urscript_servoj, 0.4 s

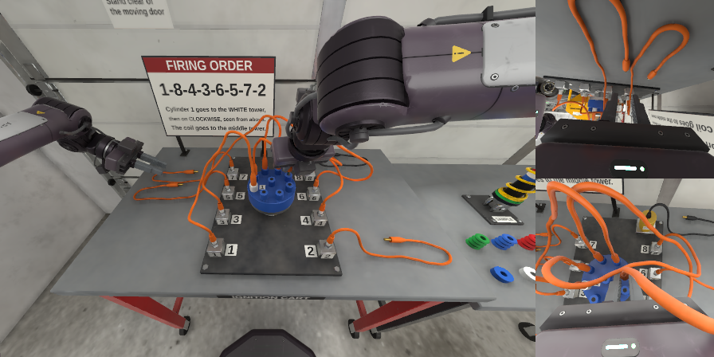R joints 142 30 -108 121 -69 9 -8, 481 -55 162, 55 9 -83, 17 -99 0, 13. L joints 113 50 -131 53 -65 81 17, 578 344 73, 4 -83 -56, 100 5 -1, 24. Torso joints 555. Base. Head 0 43. Camera 140 2 441, 73 0 -69, 0 -100 0
servoj([2.4749, 0.5155, -1.8853, 2.1032, -1.2068, 0.1593, -0.1332]) # right
rq_move(225) # right
servoj([1.9741, 0.8778, -2.2852, 0.9325, -1.1283, 1.4113, 0.3000]) # left
rq_move(200) # left
set_torso([0.555])
set_base([0.000, 0.000, 0.0000])
set_head([0.0001, 0.7519])

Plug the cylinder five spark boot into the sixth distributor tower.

servoj([2.4558, 0.5053, -1.9047, 2.0609, -1.1913, 0.1403, -0.1630]) # right
rq_move(254) # right
servoj([1.9367, 0.8803, -2.2533, 0.9204, -1.1377, 1.3908, 0.2771]) # left
set_base([0.000, 0.000, 0.0001])
set_head([-0.0015, 0.7522])
